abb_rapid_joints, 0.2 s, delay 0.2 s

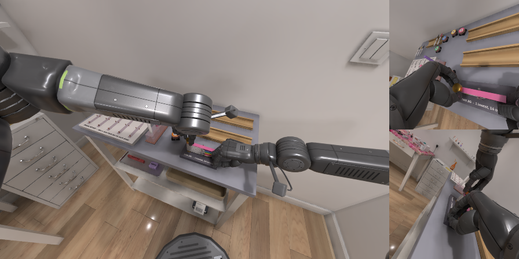R joints 110 77 -120 137 82 -14 -3, 368 -134 32, 20 37 -91, 44 79 42, 0, tips 15 41 121, 24 49 125, 6 49 125, -10 43 56, -22 42 51. L joints 122 8 -104 109 75 -84 111, 448 -43 87, 0 0 -100, -99 -16 0, 19, tips 16 -30 125, 24 -64 125, 6 -63 125, -9 -40 61, -21 -40 55. Torso joints 209. Base. Head -8 38. Camera 140 -15 447, 70 -11 -71, -14 -99 2
T_ROB_R: MoveAbsJ [110.0,77.3,-120.0,137.2,82.2,-14.3,-3.5], vmax, fine, tool0;
T_ROB_R: g_MoveTo 0.0;
T_ROB_R: Set_thumb [14.9,40.9,121.3];
T_ROB_R: Set_index [23.8,48.7,124.5];
T_ROB_R: Set_middle [6.2,48.6,124.7];
T_ROB_R: Set_ring [-10.2,43.1,56.0];
T_ROB_R: Set_little [-22.0,41.9,50.8];
T_ROB_L: MoveAbsJ [121.8,7.9,-104.4,108.6,74.5,-84.3,111.0], vmax, fine, tool0;
T_ROB_L: g_MoveTo 19.1;
T_ROB_L: Set_thumb [16.0,-29.7,124.6];
T_ROB_L: Set_index [23.5,-64.4,125.2];
T_ROB_L: Set_middle [6.2,-63.2,125.2];
T_ROB_L: Set_ring [-9.4,-40.1,61.3];
T_ROB_L: Set_little [-20.8,-40.0,55.0];
Set_torso [209.0];
Set_base [0.0,0.0,0.0];
Set_head [-8.0,37.9];

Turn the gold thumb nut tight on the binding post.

T_ROB_R: MoveAbsJ [109.4,77.1,-120.4,136.8,81.9,-13.7,-3.8], vmax, fine, tool0;
T_ROB_R: Set_thumb [15.0,41.0,121.7];
T_ROB_R: Set_index [23.1,47.3,124.0];
T_ROB_R: Set_middle [5.8,46.9,123.3];
T_ROB_R: Set_ring [-10.7,42.6,55.6];
T_ROB_R: Set_little [-21.5,41.6,51.2];
T_ROB_L: MoveAbsJ [118.3,23.4,-104.9,112.3,75.8,-51.5,54.6], vmax, fine, tool0;
T_ROB_L: g_MoveTo 4.0;
T_ROB_L: Set_thumb [14.9,-35.7,122.6];
T_ROB_L: Set_index [23.6,-61.6,124.6];
T_ROB_L: Set_middle [6.2,-62.2,124.5];
T_ROB_L: Set_ring [-10.4,-41.1,59.7];
T_ROB_L: Set_little [-20.8,-41.0,53.3];
Set_torso [211.2];
Set_base [0.0,0.1,0.0];
